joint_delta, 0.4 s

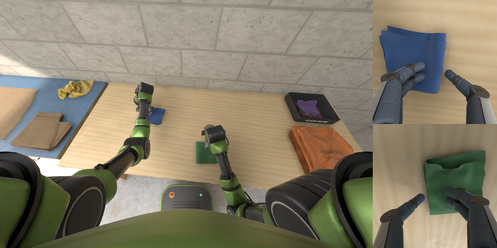R joints -18 -10 128 -11 -82 -163, 418 -130 42, -6 0 -100, -100 1 6, 39, tips 0 -29 146, 12 27 147, -12 27 146. L joints 1 32 72 -36 -94 -107, 662 293 38, -1 -6 -100, 17 98 -6, 39, tips 0 29 146, 12 -28 147, -12 -27 147. Torso joints 580. Base. Head 0 58. Camera 103 0 771, 53 0 -85, 0 -100 0

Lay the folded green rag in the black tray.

R501487474499539507499t500499499i500501500m500500500 L499496475501522518499t500499500i500501500m500500500 B500500500
